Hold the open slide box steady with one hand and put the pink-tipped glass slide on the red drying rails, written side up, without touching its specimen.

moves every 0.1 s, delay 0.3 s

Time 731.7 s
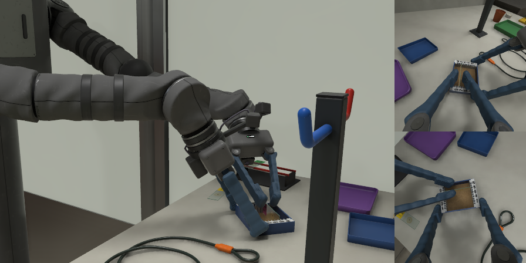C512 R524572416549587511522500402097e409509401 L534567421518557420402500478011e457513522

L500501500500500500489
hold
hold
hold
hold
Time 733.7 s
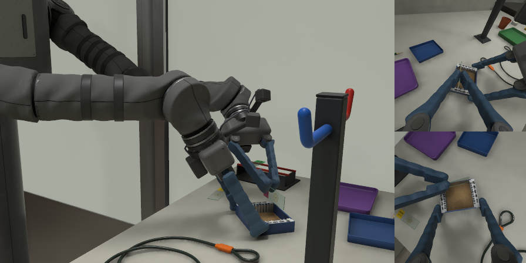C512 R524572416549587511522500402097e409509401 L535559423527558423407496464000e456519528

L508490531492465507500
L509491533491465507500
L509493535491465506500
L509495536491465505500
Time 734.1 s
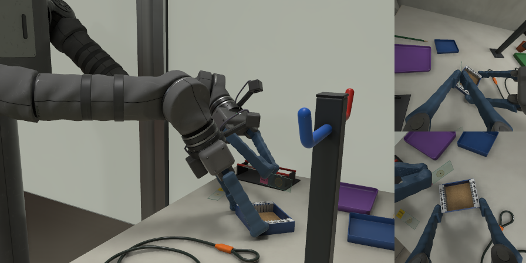C512 R524572416549587511522500402097e409509401 L537555431549556434428484432000e451530535

L509498538491464504500
L509499539490464503500
L508501539490464502500
L507503539490465501500
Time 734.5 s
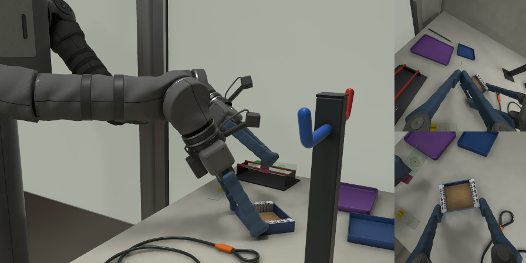C512 R524572416549587511522500402097e409509401 L540552442568554451461471413000e441539532

L506505537490465500500e483501482
L506505536490465499500e493498489
L506506534490465498500e501494491
L506507532490466497500e504491488
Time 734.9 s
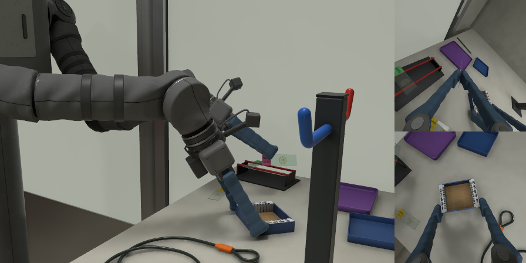C512 R524572416549587511522500402097e409509401 L543552456582552476498459409000e430542525

L505508529490467496500e508487487
L504508526491469496500e512485488
L503507520494476496500e511486490
L501506514496483497500e507489492
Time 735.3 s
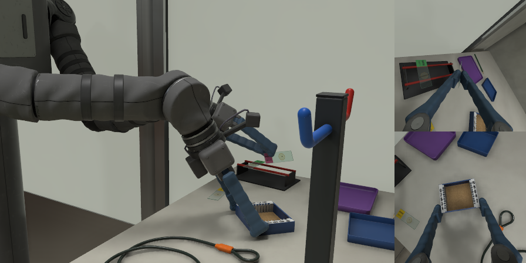C512 R524572416549587511522500402097e409509401 L545554467587549504532449420000e429541521

L500504508
hold
hold
hold
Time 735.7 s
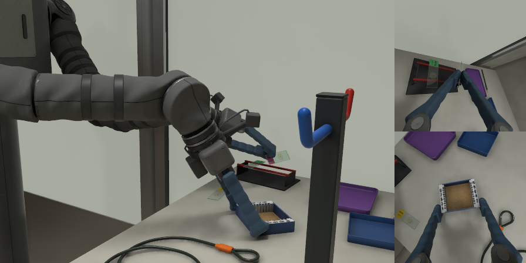C512 R524572416549587511522500402097e409509401 L546557474586546524549442435000e432537518

L500502500
L501503501499499501500
L500506501
L500508500
L500510500
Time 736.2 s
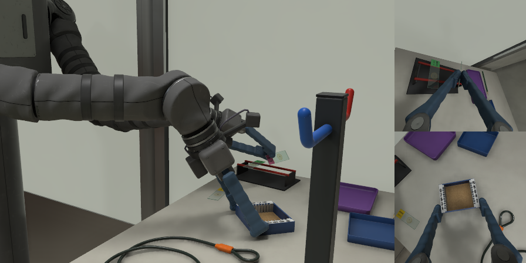C512 R524572416549587511522500402097e409509401 L546557474585546525550441437000e432536517

L500511500
L500509500
L500506500500500500510
L500503500500500500508
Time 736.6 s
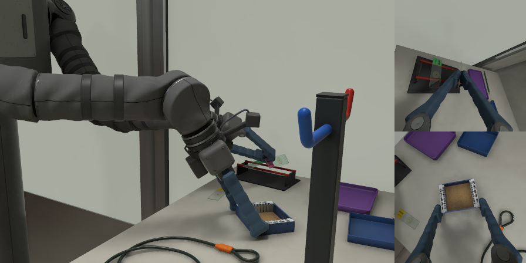C512 R524572416549587511522500402097e409509401 L546560474585547525551441437000e433536517

hold
hold
hold
hold
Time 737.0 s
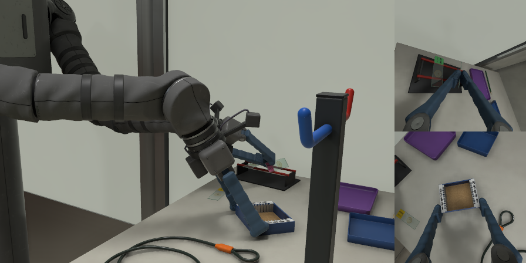C512 R524572416549587511522500402097e409509401 L546562474585547525551441438006e433536517

hold
L499500501
L498500502
L497500504
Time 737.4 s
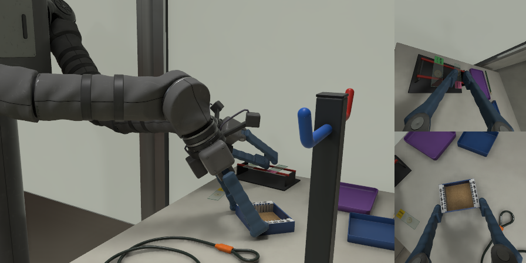C512 R524572416549587511522500402097e409509401 L546562474585547525551441438014e433536517

L497499505
L497499504
L497500503
L498500502
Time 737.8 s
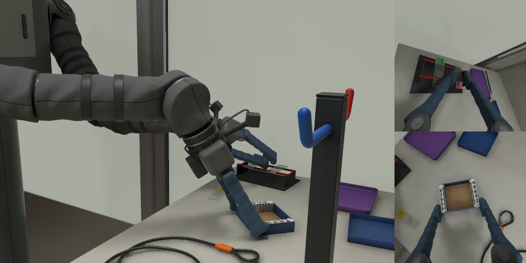C512 R524572416549587511522500402097e409509401 L546562475585547525551441437014e432537518

hold
hold
hold
R500500500500500500519
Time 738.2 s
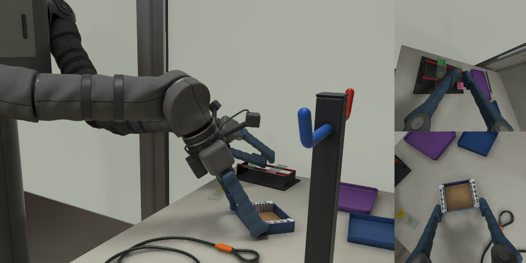C512 R524572416549587511522500402097e409509401 L545561476585547525551441438014e431538519

hold
hold
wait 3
R500499500
R500494500 L498497499
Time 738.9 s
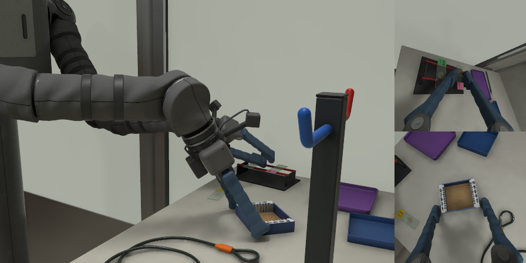C512 R524572416549587511522500402116e409509401 L545561476585547525551441438014e431538519

R500488500 L495491499
R499476499 L488479497e497502501
R498466498 L482466495e500502503
R496457497 L478457493e501501502
R495456496 L477455493e501498499
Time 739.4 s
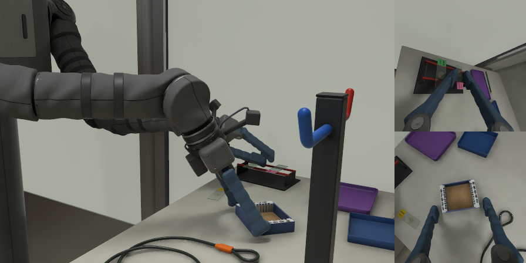C512 R524571416549587511522500402116e409509401 L544560476585547525551441438014e430539518

R495464496 L481462494e503497498
R496475497 L487472495e503497497
R498487498 L493484498
hold
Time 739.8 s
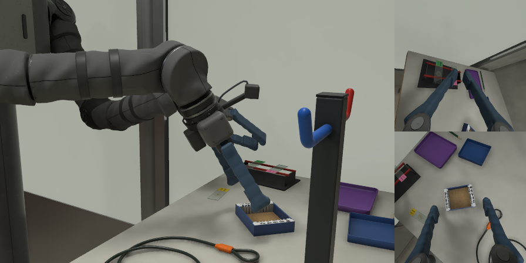C512 R523558415549587511522500402116e408504396 L538548474585547525551441438014e430539519

R500498500
hold
hold
hold
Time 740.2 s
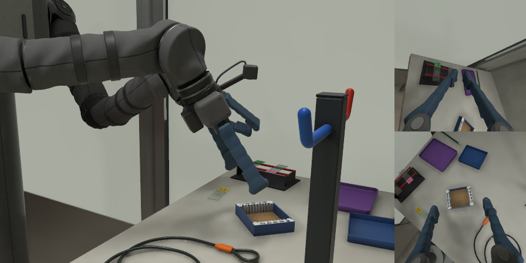C512 R522552414549587511522500402116e408501394 L534541473585547525551441437014e430539519

hold
hold
hold
hold
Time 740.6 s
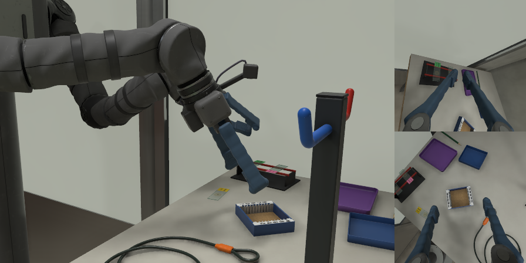C512 R522551414549587511522500402116e408501394 L534541473585547525551441438014e430539518

hold
hold
hold
hold
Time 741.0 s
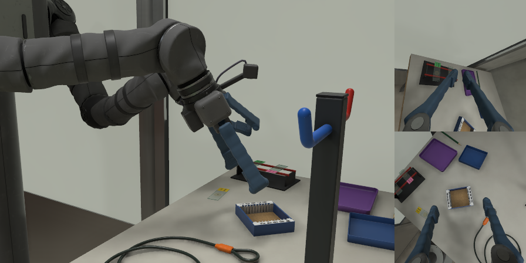C512 R522551414549587511522500402116e408501394 L534541473585547525551441438014e430539518

done
